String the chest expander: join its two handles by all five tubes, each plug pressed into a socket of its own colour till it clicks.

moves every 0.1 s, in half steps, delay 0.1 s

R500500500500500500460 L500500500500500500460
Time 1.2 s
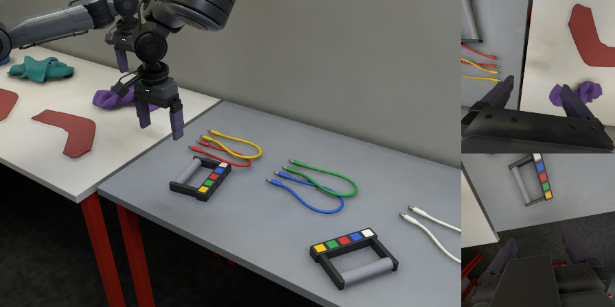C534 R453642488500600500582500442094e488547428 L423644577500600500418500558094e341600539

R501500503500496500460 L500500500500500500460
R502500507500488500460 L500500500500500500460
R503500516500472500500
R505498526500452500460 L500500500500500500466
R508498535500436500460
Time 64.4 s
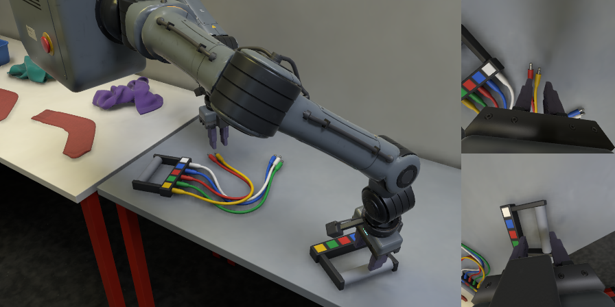C534 R564683422503595531534528410046e505569386 L483685539497600506590500544025e456582591

R501500503
hold
hold
hold
R499518491500500500494
R499536485
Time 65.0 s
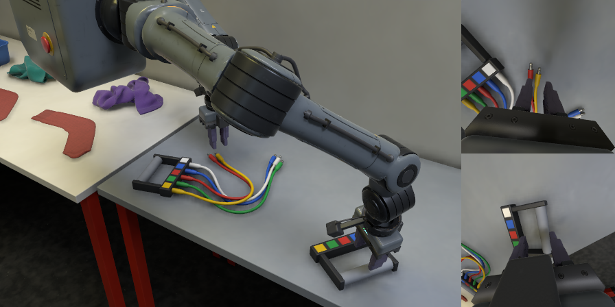C534 R565683423504595531534528410046e506569387 L483685539497600506590500544025e456582591

R502540490
R502538501
R502536507
R502532507
R499518504
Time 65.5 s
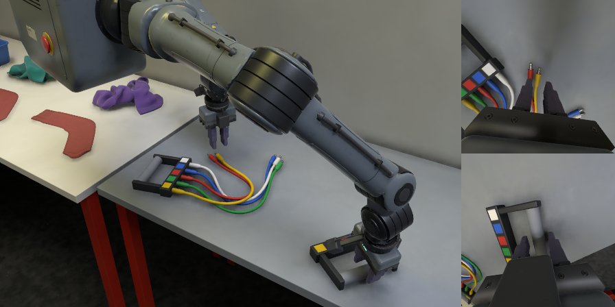C534 R565694422503595531534528410040e513570392 L483685539497600506590500544025e456582591

R499504502
R500500500
R500500500500500500460
hold
hold
hold
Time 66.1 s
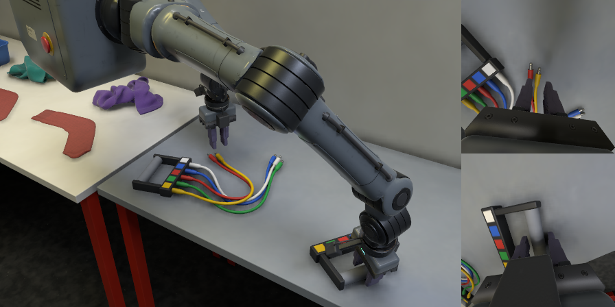C534 R565695422503595531534528410040e513570392 L483685539497600506590500544025e456582591

hold
hold
R499500502
R491500512500496500500
R480500525500490500500
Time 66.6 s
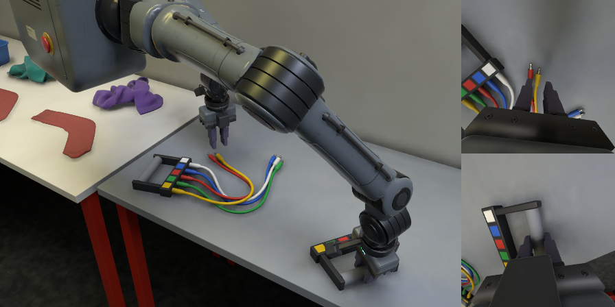C534 R564695423503595531534528410027e513570392 L483685539497600506590500544025e456582591

R466500540500484500500
R457500552500480500500
R453500557500478500500
R453500557502476501500
R456500556502478501500
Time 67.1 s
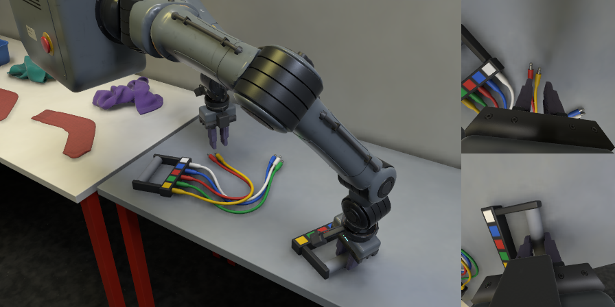C534 R554695435498595530550527417027e513570392 L483685539497600506590500544025e456582591

R459500553502480501500
R467500541502484501500
R478500526502490501500
R489500513
R497500503502498501500
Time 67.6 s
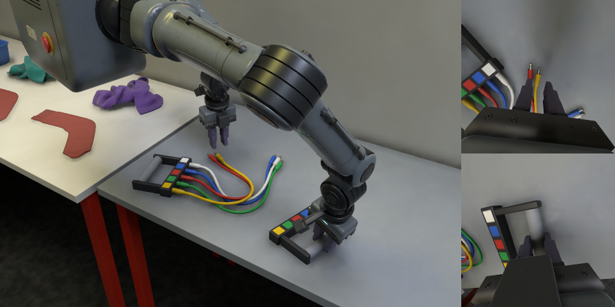C534 R545695446494595529562527426027e515570393 L483685539497600506590500544025e456582591

hold
R502500501
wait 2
R501500503 L499500502
R502500505 B499500499
R504500508 L500500504 B499500498
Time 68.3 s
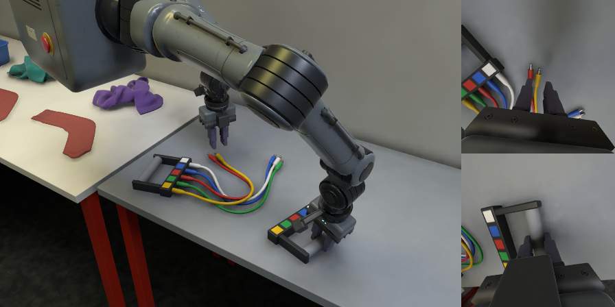C534 R545695446494595529562527426027e515570393 L483685539497600506590500544025e456582592

R502500507502498501500 L498500506500498500500 B499500497
R504500512 L497500507 B499499495
R505500515502498501500 L497500507500498500500 B499499494
R507500515 L499500508500496500500 B499499493
R508500518500496500500 L498500512 B498500492
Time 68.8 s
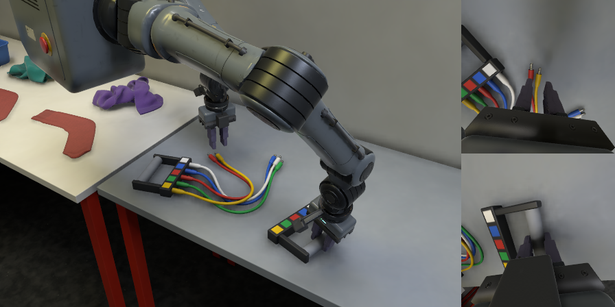C534 R545695446494595530561527426027e515571392 L483685539497600506590500544025e456582592

R507500520 L497500514500496500500 B498500491
R508500524502496501500 L496500516500496500500 B498499490
R510500525502494501500 L496500516500496500500 B498499489
R511500528502494501500 L496500516500496500500 B497499488
R512500530500496500500 L496500518500494500500 B497499486
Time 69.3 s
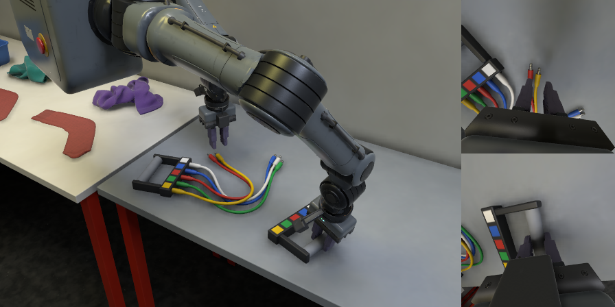C534 R545695446493595530562527426027e514572391 L483685539497600506590500544025e458581593

R513500533500494500500 L495500519500494500500 B497499485
R513500535502494501500 L494500521500494500500 B497499485
R514500537502494501500 L495500524500494500500 B496499484
R515500540502494501500 L493500523500494500500 B496499483
R515500540502492501500 L493500525500492500500 B496498482
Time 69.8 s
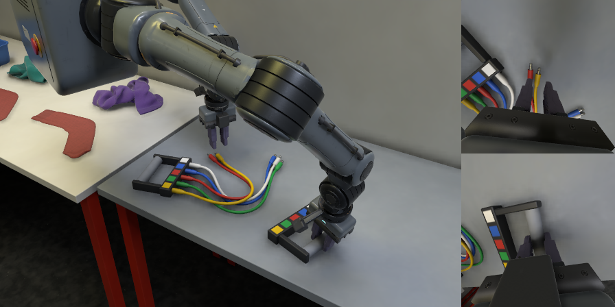C534 R545695446494595530562527426027e513574390 L483685539497600506590500544025e459581593

R516500542500492500500 L493500525500492500500 B496498482
R518500543500492500500 L493500525500492500500 B496498481
R517500545502492501500 L491500529501492503500 B496498480
R518500548500492500500 L493500531502492501500e490490522 B496498479
R520500548500492500500 L493500529500492500500 B496498479
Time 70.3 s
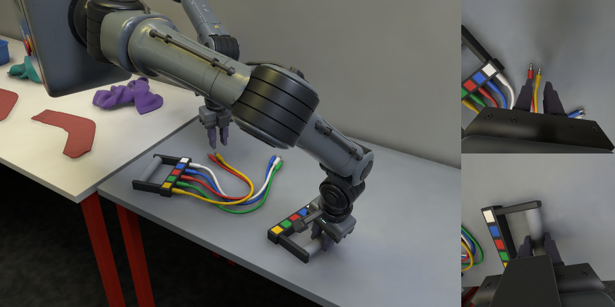C534 R545695446494595529562527426027e511576389 L483685539497600507590500544025e462580594

R520500550502492501500 L491500531500492500500 B495498478
R519500552502492501500 L491500531500490500500 B495498477
R518500554502492501500 L491500531500490500500 B495498477
R518500554502490501500 L492500533500492500500 B495497477
R519500556500490500500 L489500534500492500500 B495497477
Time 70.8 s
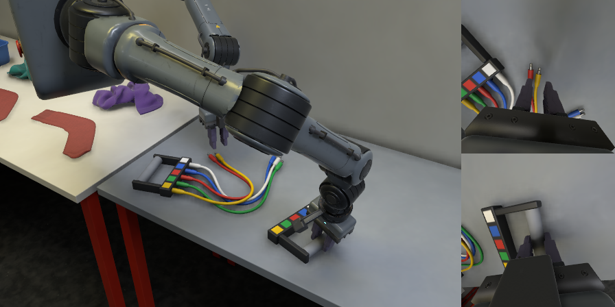C534 R545695446493595530562527426027e508578388 L483685539497600507590500544025e465579594

R519500556500490500500 L489500534500490500500 B495497476
R519500556502490501500 L489500536500490500500 B495497476
R519500556502492501500 L489500536500490500500 B496497476
R519500556500492500500 L489500534500490500500 B496497476
R519500556500490500500 L491500535500490500500e483492528 B495496476
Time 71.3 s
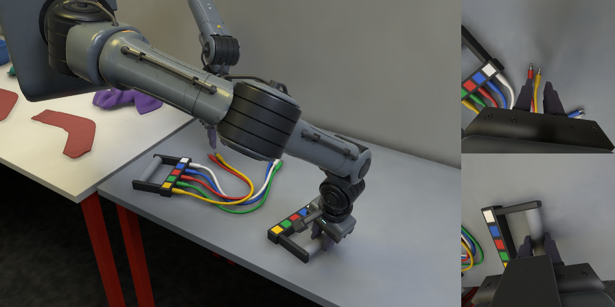C534 R545695446494595529562527426027e505581388 L483685539497600506590500544025e468579595

R519500556502490501500 L489500536500490500500e482490530 B495496476
R519500556502490501500 L487500536500490500500 B495497475
R519500558500490500500 L489500536500490500500 B495497475
R517500558500490500500 L489500536500490500500 B495496476
R518500556502490501500 L487500534500492500500 B496496477
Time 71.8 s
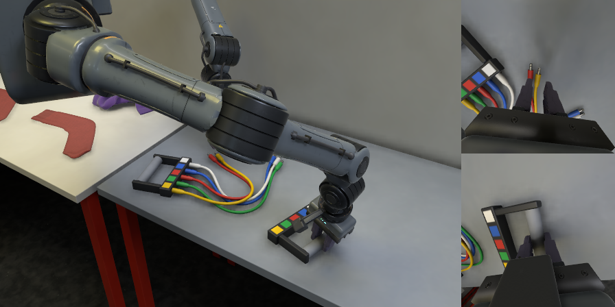C534 R545695446494595529562527426027e501583390 L483685539497600506590500544025e471577595

R518500556502492501500 L489500534500492500500 B496497477
R518500556500492500500 L490500537500490500500 B496497477
R518500556500490500500 L487500536500490500500 B495497477
R516500553502490501500e519502552 L488500532500492500500 B495497477
R515500552502492501500e519500552 L488500532500492500500 B496497478
